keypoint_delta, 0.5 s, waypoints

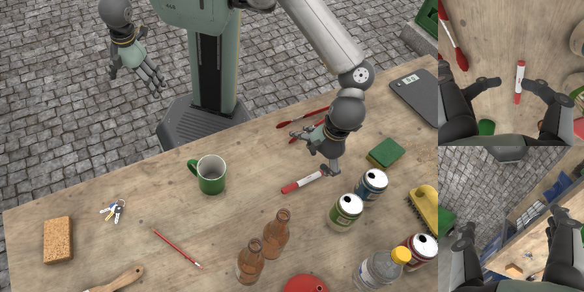R -237 725 702, 0 100 0, 94 0 -35, 126, tips 0 -75 145, 23 74 147, 0 74 147, -23 74 147. L 272 822 497, -3 100 7, 42 8 -90, 31, tips 0 25 129, 23 -100 131, 0 -23 131, -23 -100 131. Camera 880, 0 83 55, 100 0 0

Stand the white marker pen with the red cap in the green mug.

R500500500 L500516485499500506500500496t500499500i500499499m500500500r500499499
